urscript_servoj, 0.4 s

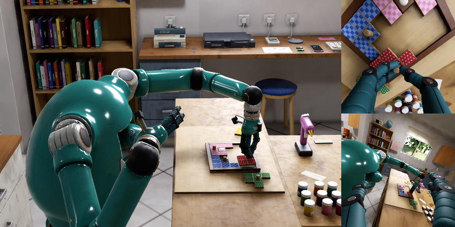R joints 39 52 33 113 145 -91 39, 298 -247 396, -13 99 -7, 89 15 42, 126, tips 0 -75 146, 12 74 147, -12 74 147. L joints 79 59 -57 87 -97 93 104, 535 252 62, 1 0 -100, 49 87 1, 2, tips 0 10 145, 12 -7 147, -12 -10 147. Torso joints 466. Base. Camera 614 -1418 965, -21 89 -41, 98 22 -2
servoj([0.6735, 0.9143, 0.5804, 1.9673, 2.5258, -1.5897, 0.6790]) # right
rq_move(0) # right
set_thumb([0.000, -0.075, 0.146]) # right
set_index([0.012, 0.074, 0.147]) # right
set_middle([-0.012, 0.074, 0.147]) # right
servoj([1.3735, 1.0254, -0.9997, 1.5184, -1.6885, 1.6314, 1.8218]) # left
rq_move(251) # left
set_thumb([0.000, 0.010, 0.145]) # left
set_index([0.012, -0.007, 0.147]) # left
set_middle([-0.012, -0.010, 0.147]) # left
set_torso([0.466])
set_base([0.000, 0.000, 0.0000])

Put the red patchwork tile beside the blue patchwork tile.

servoj([1.3541, 1.0304, -0.9776, 1.4673, -1.6327, 1.6226, 1.7300]) # left
rq_move(255) # left
set_thumb([0.000, 0.005, 0.143]) # left
set_index([0.012, -0.004, 0.146]) # left
set_middle([-0.012, -0.004, 0.145]) # left
